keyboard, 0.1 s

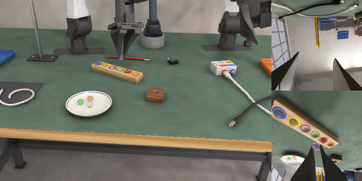R -43 323 807, 3 92 -39, 94 11 33, 15. L 401 258 779, 8 19 -98, 96 -27 3, 75. Camera 395, 0 49 87, 100 -1 0

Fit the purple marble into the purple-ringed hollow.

R> a10 f6 w3 l2 x10
